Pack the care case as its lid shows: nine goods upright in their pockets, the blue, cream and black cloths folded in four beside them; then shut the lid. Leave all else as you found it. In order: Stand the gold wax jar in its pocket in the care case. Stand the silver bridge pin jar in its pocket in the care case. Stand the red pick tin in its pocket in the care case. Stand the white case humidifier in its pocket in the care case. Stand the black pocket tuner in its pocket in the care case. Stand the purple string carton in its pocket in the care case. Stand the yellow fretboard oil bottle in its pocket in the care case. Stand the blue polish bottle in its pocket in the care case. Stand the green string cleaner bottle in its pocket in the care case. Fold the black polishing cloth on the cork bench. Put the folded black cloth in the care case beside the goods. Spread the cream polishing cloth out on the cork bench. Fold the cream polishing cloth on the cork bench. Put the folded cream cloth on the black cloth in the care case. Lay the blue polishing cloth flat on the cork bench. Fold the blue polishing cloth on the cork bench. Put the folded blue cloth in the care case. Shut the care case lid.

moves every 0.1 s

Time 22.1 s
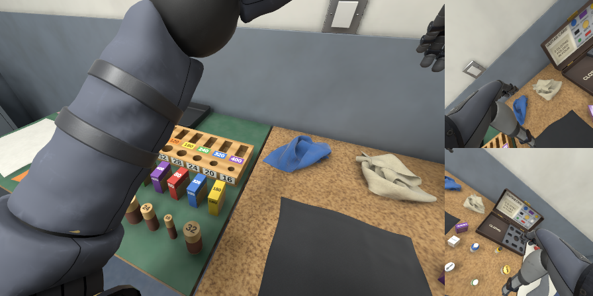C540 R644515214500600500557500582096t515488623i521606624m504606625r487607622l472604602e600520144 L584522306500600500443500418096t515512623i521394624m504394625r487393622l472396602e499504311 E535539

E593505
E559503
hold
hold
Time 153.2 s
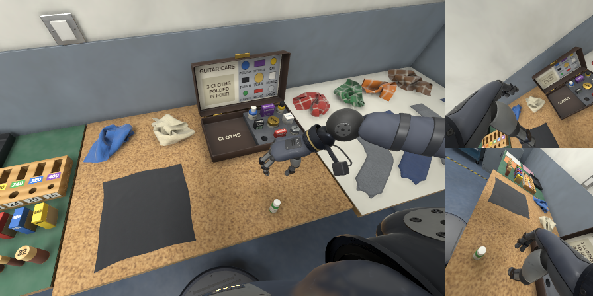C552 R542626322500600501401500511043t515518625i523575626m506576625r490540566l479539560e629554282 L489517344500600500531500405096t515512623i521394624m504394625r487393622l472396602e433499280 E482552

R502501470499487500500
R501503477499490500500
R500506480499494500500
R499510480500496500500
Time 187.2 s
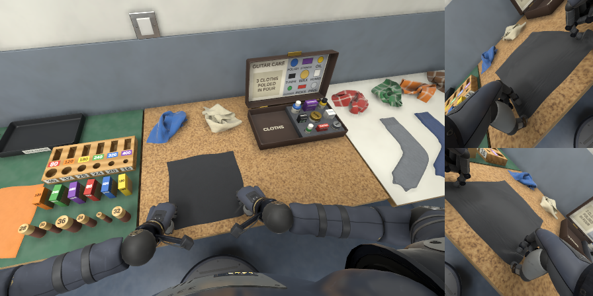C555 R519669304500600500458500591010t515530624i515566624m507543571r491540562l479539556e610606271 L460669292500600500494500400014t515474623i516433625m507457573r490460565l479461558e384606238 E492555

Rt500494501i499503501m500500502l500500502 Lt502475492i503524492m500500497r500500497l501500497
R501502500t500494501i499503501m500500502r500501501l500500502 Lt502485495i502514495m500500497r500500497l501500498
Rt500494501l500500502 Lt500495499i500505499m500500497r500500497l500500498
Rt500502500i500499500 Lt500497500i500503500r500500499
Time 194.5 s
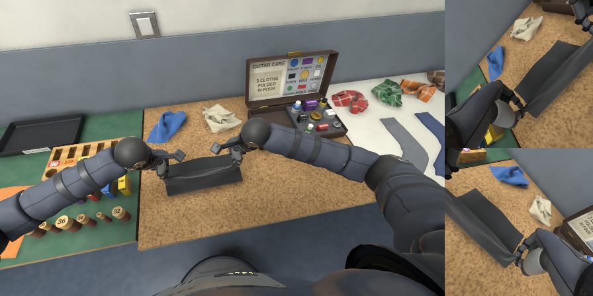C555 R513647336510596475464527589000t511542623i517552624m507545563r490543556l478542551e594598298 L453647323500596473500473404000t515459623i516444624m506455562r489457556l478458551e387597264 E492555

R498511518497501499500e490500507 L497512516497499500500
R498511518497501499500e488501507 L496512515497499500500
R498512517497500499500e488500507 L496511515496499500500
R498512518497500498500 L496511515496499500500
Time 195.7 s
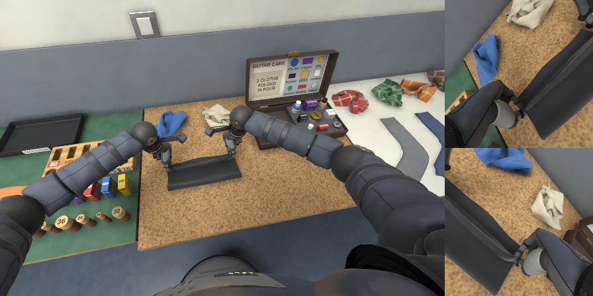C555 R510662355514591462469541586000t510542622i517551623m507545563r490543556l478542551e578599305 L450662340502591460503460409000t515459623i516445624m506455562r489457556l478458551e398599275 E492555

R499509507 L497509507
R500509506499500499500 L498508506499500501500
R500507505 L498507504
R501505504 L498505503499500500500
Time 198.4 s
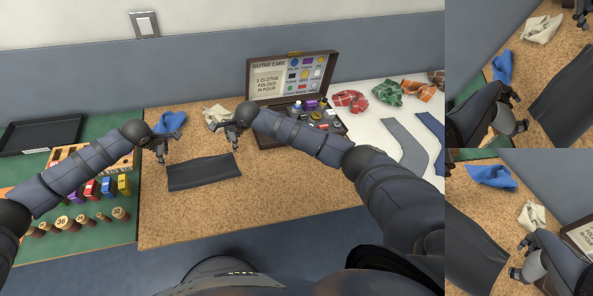C555 R511652361507598482465520592026t515518625i515576626m507544574r490540566l479539559e584598304 L447652346500598480502480402026t515481624i515425625m506456574r490460566l478461559e392597271 E492555

R505481498510498504500t500499500 L496480496511502500500i500499500
R503488500507499503500 L498488498507501500500t500501500
R501495500
hold
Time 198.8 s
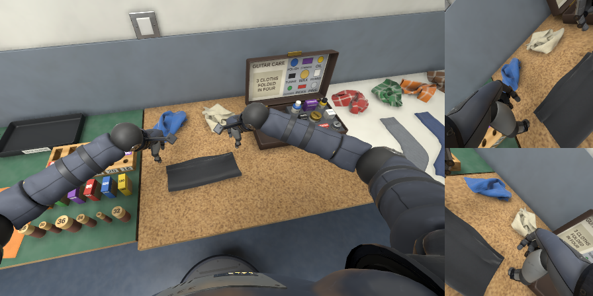C555 R512646361503600492463508593027t515517625i515576626m507544574r490540566l479539559e590596302 L446646345500600492500492400028t515483624i515424625m506456574r490460566l478461559e388596268 E492555

hold
hold
hold
hold
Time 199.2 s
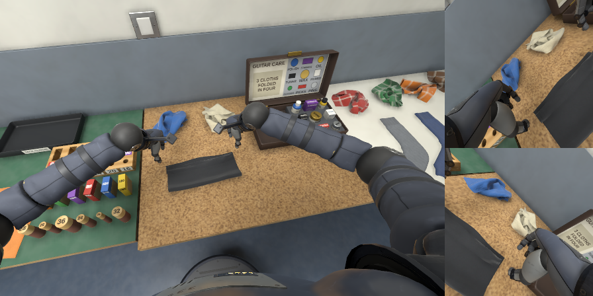C555 R512646361503600492463509593027t515517625i515576626m507544574r490540566l479539559e590596302 L446646345500600491500491400028t515483624i515424625m506456574r490460566l478461559e388596267 E492555

hold
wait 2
R500499499
hold
hold
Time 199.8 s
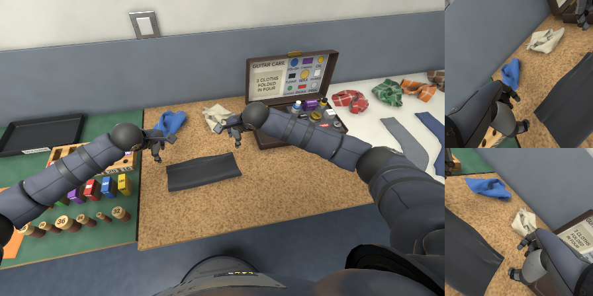C555 R512646360503600492463509593027t515517625i515576626m507544574r490540566l479539559e590596302 L446646345500600491500491400028t515483624i515424625m506456574r490460566l478461559e388596267 E492555

hold
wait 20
R499502498501499500500t500501500i500499500 L501501498502500500500t500497500i500503500e498498499
R498504496503499501500t500504500i500496500 L503503496503500500500t501491499i501508499m500500498r500500498l501500499
R497506493504499502500t501508499i501492499m500500499 L506506495505500500500t500498500i500502500m500501500r500499500l501500501
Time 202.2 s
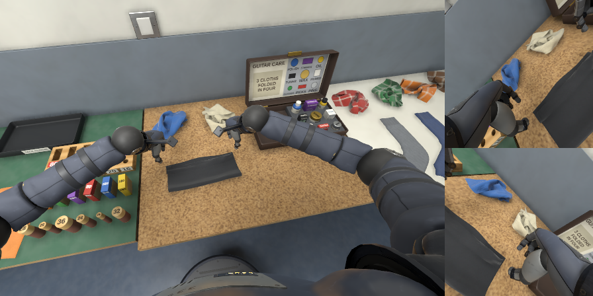C555 R511647360502600495462506592024t515520625i515573626m507544574r490540566l479539559e591597301 L447647344500600494500494400020t516478624i516429625m506456573r490460565l479461559e388596267 E492555

R497508491505499502500t500504500i500497500m499500500 L508508493506500500500t501489498i501510498m500500498r500500499l501500499
R496509490506498503500t500505499i500495499 L509509492507500500500t499500501i499501501m500500501r500500501l500500501
R496509490507498503500t501513497i501487497m500500497r500500497l500500498 L509509492507500500500t500497500i500504500
R496509491507498503500t500504500i500496500m501500500r500500501l500500501 L509509492507499500500t500488497i501512497m500500499r500500498l500500499
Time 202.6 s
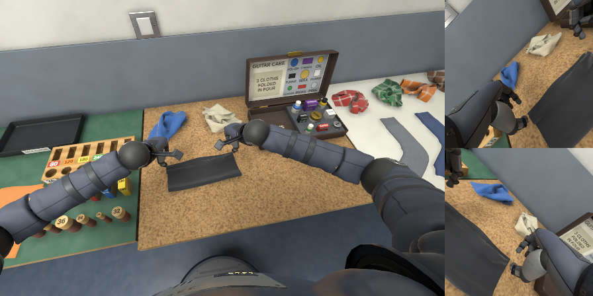C555 R509651356498600504460496591008t516530623i516563624m506543572r490540565l479539558e593600297 L450651342500600504500504400015t515474624i515432625m507456574r490460566l479461559e388599263 E492555

R496509490506498503500t500501500i500499500r500500501l500500501 L509509492506499500500t500497500i500504500m500500501r500500501l500500501
R496509490506499503500t500509498i501492498m500500499r500500499l500500499 L508509493506500500500t499499501i499501501r500500501
R496509491506499503500t499501501i499498501m499500501r499500500l501500500 L508509493507500500500t499503502i499498502l500500501
R496509491506498503500t499500501i499500501r500500501l500500501 L509509492507500500500t500499501i500502501
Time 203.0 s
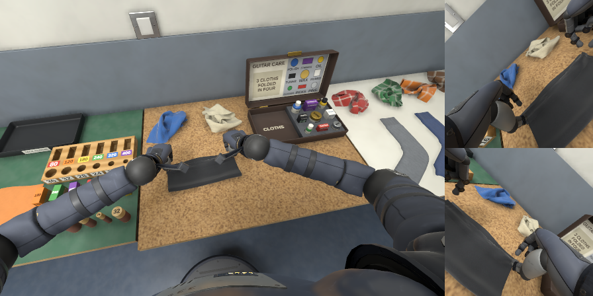C555 R507655352494599512458486590003t515533623i516560625m506543573r490540565l479539559e595604292 L454654339500599514501514401009t515471624i515437625m507457574r490460566l478461560e389604259 E492555

R496509491506498503500t499499502i499502502m500500502r500500501l500500501 L509509492507500500500t500496500i500505500
R497508491506498503500t500503501i500497501 L508508493507499500500t500495500i500505500
R497508492506499502500t500504500i500496500 L507508494507499500500t500495500i501505500
R497509493505499502500t501505499i501495499 L507510495505500500500t500496500
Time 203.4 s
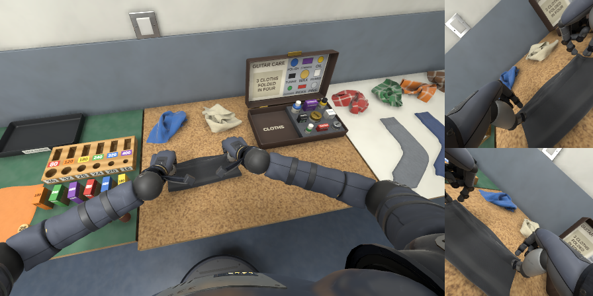C555 R506658349490597521457477587001t515535624i516559626m506543574r490540566l479539560e596608287 L457658336500597524501524403001t515465624i516442626m507456574r490460566l478461560e391608254 E492555

R497512494504499502500t501512496i502489496m500500497r500500498l500500498 L505512495504500500500i501504499
R499515496t500502500i500498500m499500500r500501500l501500500 L503515497t501491497i502511496m500500498r500500498l501500498
R499517498t500503499i500497499m500500499e497504496 L501518499t500498499i500503499m499500500r500500499l501500500e504504498
R499516499t500503499i500496499m500500497r500500497l501500497 L501516500t500501501i499497501r500500501
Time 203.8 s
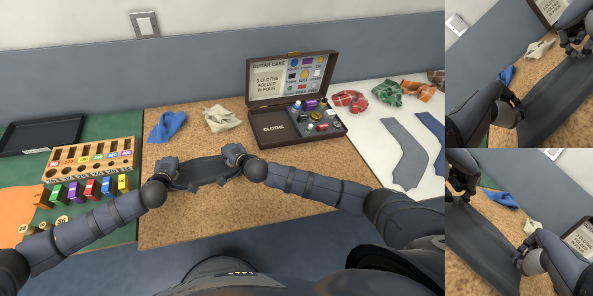C555 R505665348488597523456474586000t515540623i517554624m506543573r490541566l479539559e595611283 L458665336500597526502526403000t515461623i517448624m506457574r490460565l479461559e394611252 E492555

R500512500t500497501i500503501m500500501r500500501l500500501 L500512500m500500501r500500501l500500501
R500509500t500503499i500497499m500500501r500499500l499500500 L500509499t500501501
R500506500t500501500i500499500m500500498r500501498l500501499 L500506500
R500505500t501506498i501494498r500500497l500500497 L500504500i500499500
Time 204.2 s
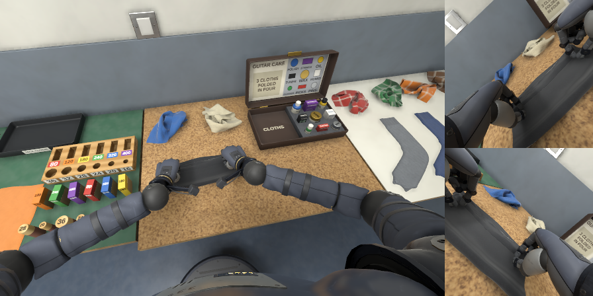C555 R505668348488597523456474586000t515540623i517553624m506544571r490541563l479540558e594612282 L458668336500597526502526403000t515463625i516444625m506456574r490460566l479461560e395612251 E492555

Rt501510496i502490496r500500497l501500497 L500502500
R500501500t499497501i499504501m500500502r500500502l500499502 L500501500
Rm500499503r500500502
Rl500500502
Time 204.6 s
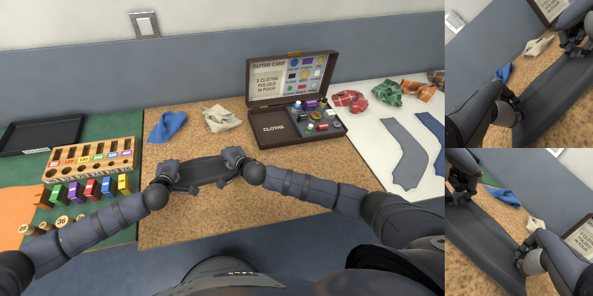C555 R505669348488597523456474586000t515540623i516555625m506543572r490540564l479539558e593612282 L458668336500597526502526403000t515462624i516444625m506456574r490460566l479461560e395612251 E492555

Rt500496502m500500502r500500502l500500501
L500501500
R501501498t500496501 L500501499
R501502497t500495501 L501501497
R502502495 L501501495
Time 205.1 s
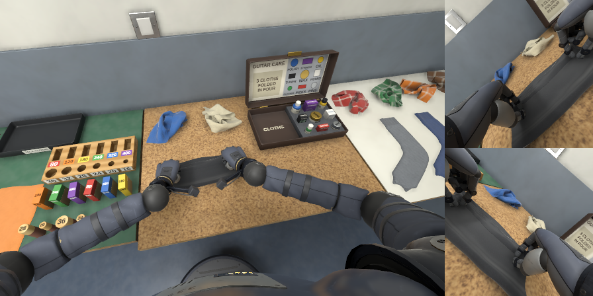C555 R505668347488597523456474586000t515539624i516557625m506543574r490540566l478539559e594612282 L459669335500597526502526403000t515462624i516444625m506456574r490460566l479461560e395612251 E492555

R502501493t500494501 L502500493t500502500
R503501493 L502500492
R503502493 L501500493
R502502493t500497501 L501500493
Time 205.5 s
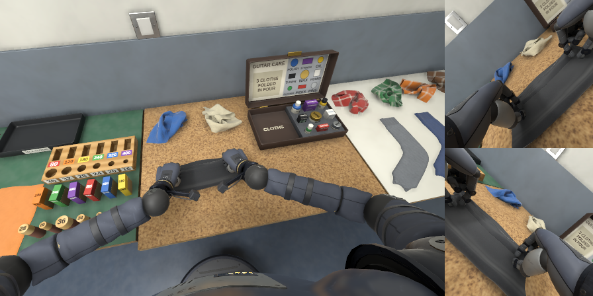C555 R506668344488596524456474586000t515538624i516557625m506543574r490540566l478539559e595612280 L459668332500597526502526403000t515462624i516444625m506456574r490460566l479461560e395613249 E492555

R502502493t501503499i501495498m500500499r500500499 L502500493
R502502493t501508498i502491497m500500497r500500497l501501498 L502501493
R502501493t501509497i502490496l501501497 L502501493
R502500494t501509497i502491497m500500497r500500497 L501500494
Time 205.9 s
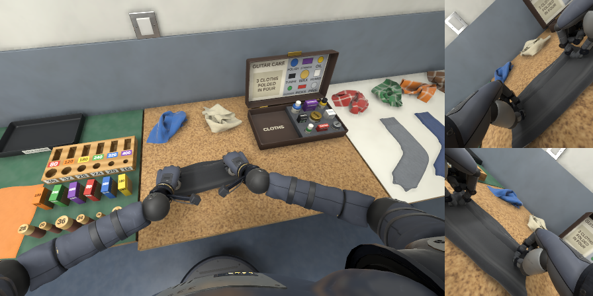C555 R507669341488597523456474586000t516542623i517553624m506543571r490540563l479540557e596613278 L460669328500597526502526403000t515462624i516444625m506456574r490460566l479461560e394613247 E492555

R501500496t501507497i501492497m500500497r500500497l500500498 L501500496t500502501
Rt501506498m500500497r500500497l500500498 Lt499502501
R500500500t499494502i498504501m500500504r500500502l500500502
Rt499493502m500500502l500500502 Lt500502501
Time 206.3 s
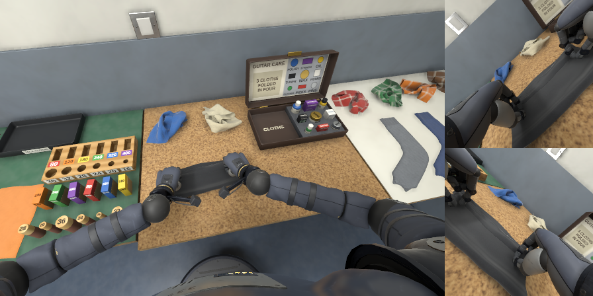C555 R507669341488597523456474586000t515541623i516554625m506543571r491540562l479540556e597613278 L460669328500597526502526403000t515462624i516444625m506456574r490460566l479461560e394613247 E492555

Rt499493502m500500502
Ri500501501m500500502r500500502l500500502 Lt500503501
Rt500494502m500500502r500500502
Rt500493502m500500502
R501498500499500499500 L500498500499500500500
R501495500498500499500t500493502i500501500l500499501 L500494500498500500500t500504500i500499500
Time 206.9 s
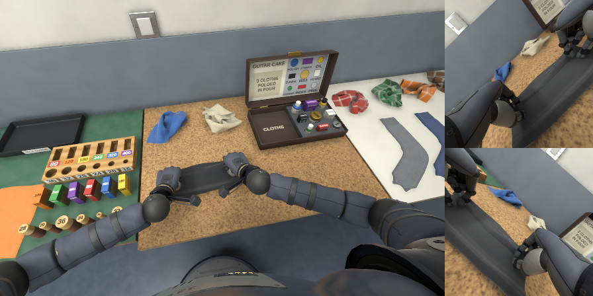C555 R507668341489597523456474586000t515536625i516556626m506543574r490540565l479540559e597613278 L460668328500597525502525403000t515463625i516444625m506456574r490460566l479461560e394613247 E492555

R500490501498500499500 L499488502498500500500e495494508
R500486502497500499500t500499500i500503500 L499484503497500500500i499497500
R500486505496500498500t500502499 L498487504496500500500
R501490506496500498500 L496491505495500500500t500502500i499496500
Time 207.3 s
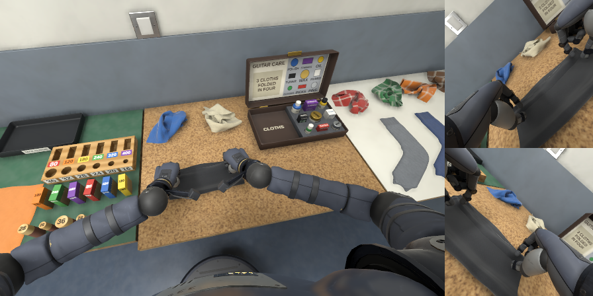C555 R507663342491598519456479587003t515533626i516559626m506543574r490540566l478539560e597610281 L460663329500598521502521402002t515466625i516442625m506456574r490460566l479461560e392610250 E492555

R501494507496500498500t500499499i499503500 L495494505495500500500
R502496507495500497500t500499499e498491514 L495496506495500500500t500503500i499496500
R502497507495500497500t500496500i499505500 L495497506494500500500t501504500i500496500
R502497508495500497500t500498500i500502500 L494497507494500500500t501503500
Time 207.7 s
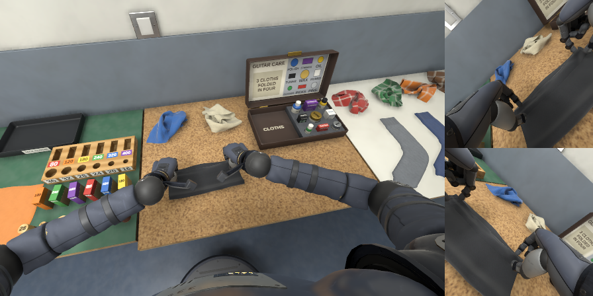C555 R508661344494599512455487589005t515532624i515562626m506543574r490540566l478539560e597607287 L458661331500599513502513401007t515469625i515438625m506456574r490460566l479461560e392608254 E492555

R502497508495500498500t500494500i499506500 L494497507494500500500t501504500i500495500
R502497508495500498500t500498500i500502500 L494497507495500500500t500503500
R503497509495500497500t500494500i499506500 L494497507495500500500t500505500i500494500
R502497509495500497500t500498500i500502500 L494497507495500500500t500503500i500497501
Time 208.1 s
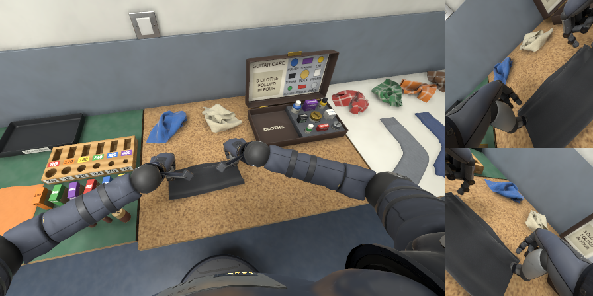C555 R509660347498600505455495589012t515528625i515566626m506543574r490540566l478539560e595604291 L455660333500600505502505400014t515474625i516433625m506456574r490460566l479461560e391606257 E492555

R502498507496500498500t500495500i500505500 L495497506495500500500t500504500i500496500
R501498505497500499500i500504500 L497498504i499498500
L498499502498500500500
hold
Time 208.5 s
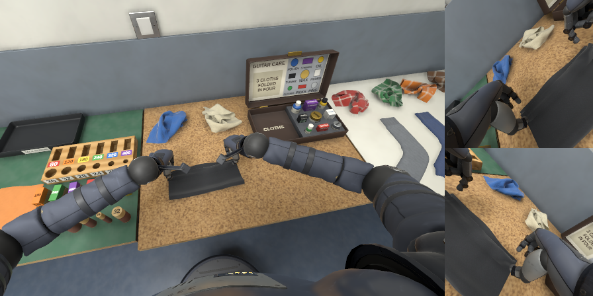C555 R510659349500600500455500589019t515523625i515571626m506543574r490540566l478539560e594603293 L453659335500600500502500400019t515477625i515429625m506456574r490460566l479461560e391604259 E492555

hold
hold
R501502500t500498500i500501500 L500503500t500501500i500499500
R501506500t500497500i500502500 L499506501t500503500i500497500
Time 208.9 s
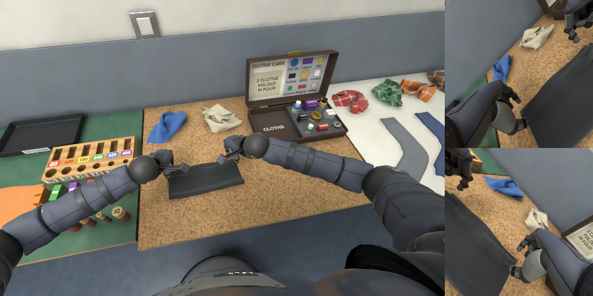C555 R510660350500600500455500589020t515522625i515572626m506543574r490540566l478539560e594603293 L453660335500600500502500400020t515478625i515429625m506456574r490460566l479461560e391604259 E492555

R502510499t500497500i500503500 L499509502i500497500
R501512499 L498512503
R501513499 L499513502
R500513499 L499513501t500501500
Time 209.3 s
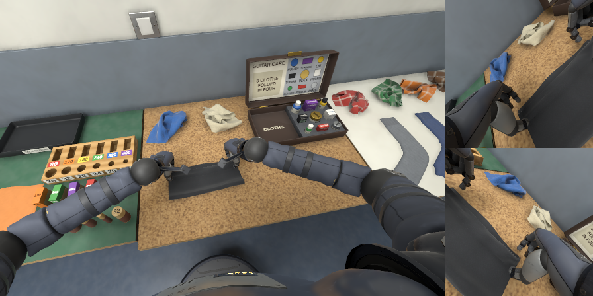C555 R510665349500600500455500589024t514520625i515574626m506543574r490540566l478539560e594604292 L453665336500600500502500400024t515480625i515426625m506456574r490460566l479461560e392606259 E492555

R500511500 L500510500
R500508500 L500508500
hold
hold
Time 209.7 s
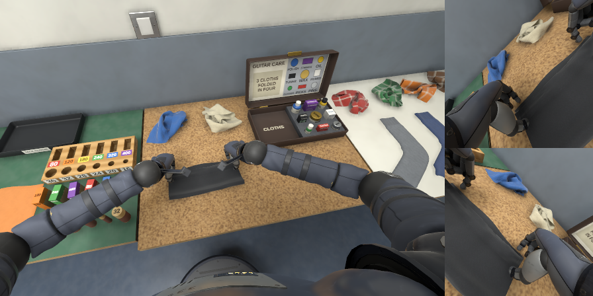C555 R510668349500600500455500589024t514520625i515574626m506543574r490540566l478539560e593606291 L453668336500600500502500400024t515481625i515426625m506456574r490460566l479461560e393607259 E492555

R500500500
hold
Rt501502500i500498500 Lt500499500
Rt501507499i501493499m500500499l501501499 Lt501494499i501505499m500500499r500500499l500500499
Rt501504500i500496500m500500501l501500500 Lt500496500i500503500m499500500r500500499l500501500
Rt500506499i500494499m500501500 Lt500494499i500505499m500500499l500500499
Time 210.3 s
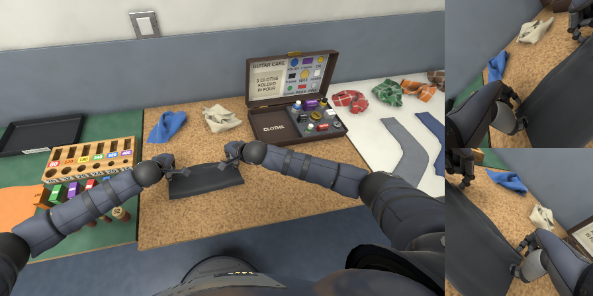C555 R510668349500600500455500589017t515525624i516570625m506543574r491540566l479539559e593606291 L453667336500600500502500400019t515476624i515429625m506456574r490460566l479461559e393607259 E492555

Rt501512497i501488497m500500497r500500498l500500498 Lt501484496i502515496m500500498r500500498l500500498
Rt500499500i499500500m499500500r500500501l499500500 Lt500497500i500503500m500500501r500500501l501500500
Ri499504501m500500501 Lt501491498i501509498m500500499r500500499l501500499
Rt499493502l500500501 Lt499509502i498493502m500500502r500500501l500500501
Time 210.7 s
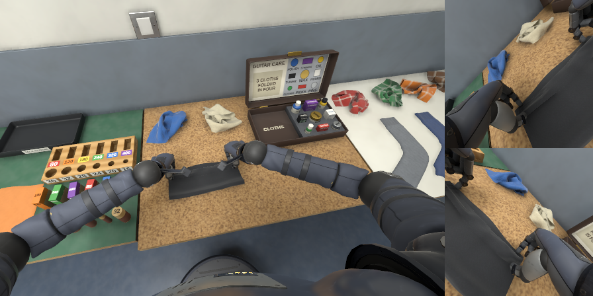C555 R510668349500600500455500589015t515526624i515568625m506544574r491540566l478539559e593606291 L453667336500600500502500400005t516467623i516438623m506457573r490460565l479461558e393607259 E492555

Ri500501500 Lt500505502i499497502m500500501r500500501l500500501
Rt500505499i501494499r500500499 Lt499502501i499498501m500500501r500500501l500500501
Rt500505500i500497500r499500500 Lt500499501i500501501
Rt500507499i500496499r500500499 Lt500494499i500504499
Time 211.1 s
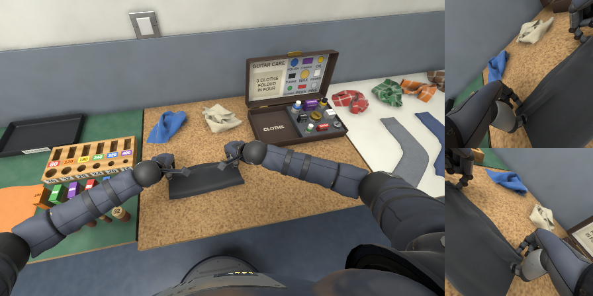C555 R510668349500600500455500589011t515529624i516565625m506544574r490540566l479539559e593606291 L453667336500600500502500400011t515471624i515435625m506457574r490460566l479461559e393607259 E492555

Rt501516496i502486496m500500497r500500497l500500498 Lt501489497i501510497m500500497r500499498l500499498
Rt500502500i500497500m499500500r500500499l501500500 Lt500501500i500501500m500500501r500499500l500500501
Rt501509498i501491498m500500498r500500499l500500499 Lm500500501r500500501l500500501
Rt500494502i499506502m500500502r500500502l500500501 Lt499506502
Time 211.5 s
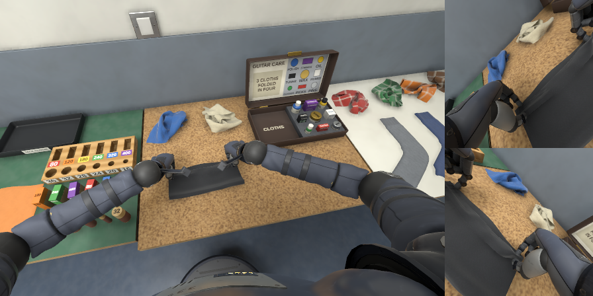C555 R510668349500600500455500589000t516538622i517556623m506544572r490540564l479539558e593606291 L453667336500600500502500400008t515470624i516437625m506457574r490460566l478461560e393607259 E492555

Rt500501500i500499500m501500500r500501500l500501500 Lt500500501i500501501
Rt500506499i500495499m500500497r500500497l501501498 Lt500494499i500505499r500500499l500500499
Rt501513496i502488496m500500497r500500497 Lt500495500i500503500r499500500l501500500
Rt502521492i503481492m500500497r500500497l501500498 Lt500494499i500505499
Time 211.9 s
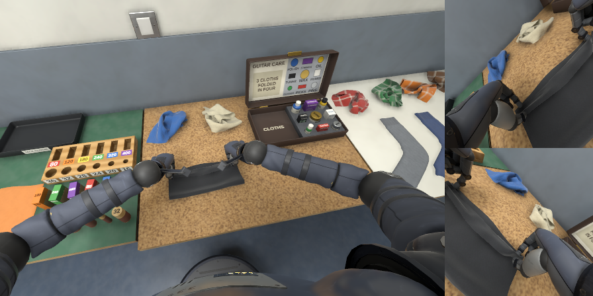C555 R510668349500600500455500589000t516540623i516555623m507544570r490540563l479540557e593606291 L453667336500600500502500400003t515466624i516440625m506457574r490460566l479461559e393607259 E492555

Rt502517493i503484493m500500497r500500497l500500498 Lt501489496i502511496m500500497r500500498l500500498
Rt501515494i502486494m500500497l500500498 Lt502482493i503518493r500500497l500500497
Rt502518493i503483493m500500497r500500497l500500498 Lt502484494i503516494m500500497l501500497
Rt502523489i504478489m500500497r500500497l500501498 Lt503479490i504520490m500500497r500500497l501499497
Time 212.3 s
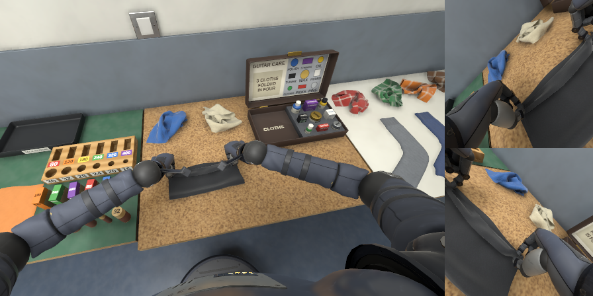C555 R510668349500600500455500589000t516540623i516555624m507544567r490540560l479540555e593606291 L453667336500600500502500400000t516458622i517448623m506457571r490460563l479461557e393607259 E492555

Rt503525488i505476488m500500497l500501498 Lt503477489i504522488m500500497r500500497
Rt503527487i505474487m500500497r500501498l500501498 Lt503476488i504523487m500500497l500500498
Rt503527486i505474486l500501498 Lt504476488m500500497r500499497l500500498
Rt503528486i505473486m500501498 Lt504475488i504524487m500500497l500500498
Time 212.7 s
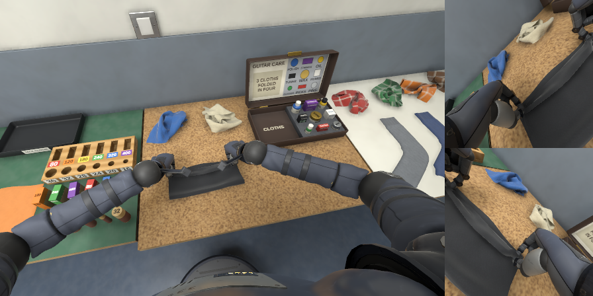C555 R510668349500600500455500589000t516540623i517555624m507544564r491541557l478541552e593606291 L453667336500600500502500400000t515457622i518449623m506457567r490459560l479460554e393607259 E492555

Rr499501499 Lm500500497r500499497l500499498
Li504525486m500500497l500499498
Rt503529485i505473485r499501499 Lt505475487i505526485m500499498r500499498
Rr500501499 Lm500499498l500499499
Lm500499499r500499499l500499499
Lr500499499
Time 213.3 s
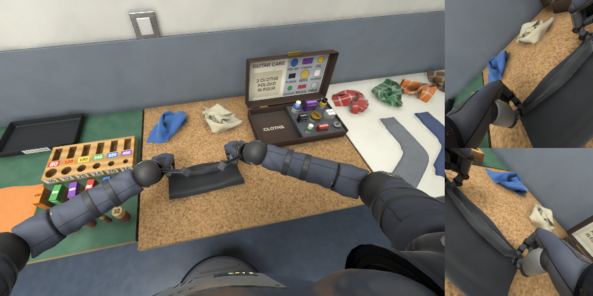C555 R510668349500600500455500589000t516540623i517555624m507545563r490542556l478542551e593606291 L453667336500600500502500400000t514456622i517449623m506455563r490458557l478458551e393607259 E492555

R501498499r500501500 L501498498
R501494496499500499500 L501494496499500500500
R502488493497500498500 L502488493497500500500e495493503
R502482491496500498500 L502483491496500500500
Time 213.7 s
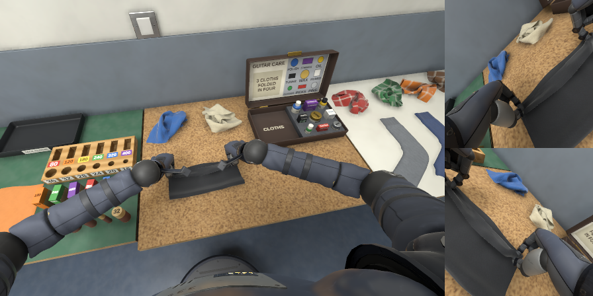C555 R511665348501600498455502589000t516540623i517555624m507545563r490543556l478542551e594605292 L453665335500600498502498400000t514456622i517449623m506455563r490458556l478458551e392606259 E492555

R502480490496500498500 L503481489496500500500
R503481488496500498500e506490506 L503481488496500500500
R504482487 L503482487496500500500t501501502i499499502m500501511r500502510l501503509
R504483485498500499500 L504484485
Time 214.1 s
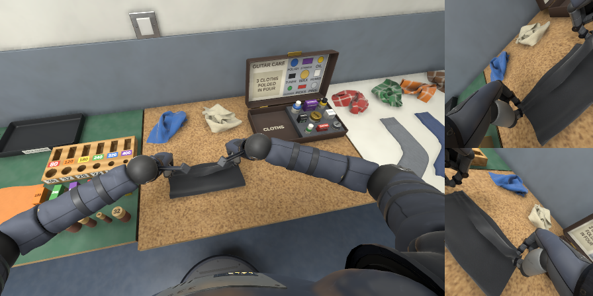C555 R512657343504600493455508589000t516540623i517555624m507545563r490543556l478542551e597601293 L454657329500600492502492400000t514457622i517448624m507456565r490458558l478459553e390603260 E492555

R504485483 L504485484t501500502i500501501
R504486483 L504486482t502492498i502509497r500500502l500500501
R504486483 L504486483t502489496i502512496m500500497r500500497l500499498
R503491489 L503491489t502489496l501500497
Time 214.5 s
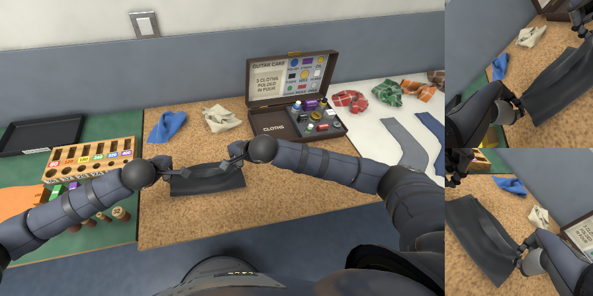C555 R514651335504600492455509589000t516540623i517555624m507545563r490543556l478542551e600600292 L456651322500600492502492400000t514458624i517448626m507456573r490460565l478461559e388602258 E492555

R501497496 Lt501496499i500504499m500500497r500500497l501499497
Lt501497499m500500497r500500497
Lm500500497l500499498
R500500500 L500500500r500499498
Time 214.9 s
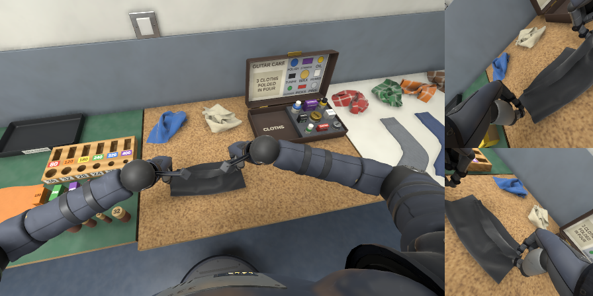C555 R514650334504600492455509589000t516540623i517555624m507545563r490543556l478542551e601599291 L456650321500600492502492400000t514459624i516448626m507456569r490460561l479460555e388602257 E492555

hold
Li501503499
L500500501t501497499i501502499m500500501r500500501l500500501
L501502504501501500500t501499499i500501499m500500503r500500502l500500502
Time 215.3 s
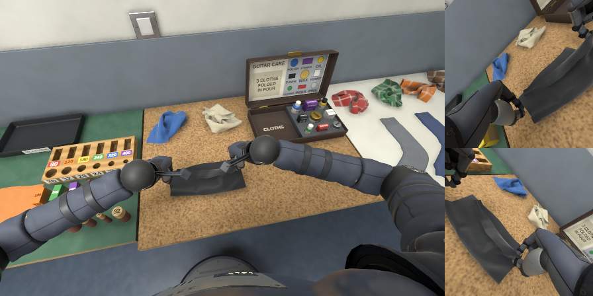C555 R514650334504600492455509589000t516540623i517555624m507545563r490543556l478542551e601599292 L456650321500600492502492400000t514459624i517447626m507456568r490459560l479460555e388602258 E492555

L502503507501502500500t501506500i499494500m500500506r500501505l500500503
L503505509501503500500r500501505l500500502
L503505510501503500500t501509500i499491500r500501503l500500502
L503505510502503500500t500504500i499496500
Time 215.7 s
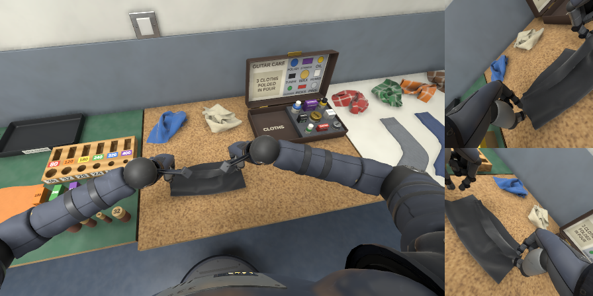C555 R514650334504600492455509589000t516540623i517555624m507545563r490543556l478542551e601599292 L457652325499600493498493400001t515465624i516442626m507456574r491460566l478460558e389603259 E492555

L502506510502503500500t500507500i499493500l500501501
L503506510502503499500t500502500i500498500l500501501
L503506511501503499500t500506500i499493500
L503505511501503500500t500502500i500498500
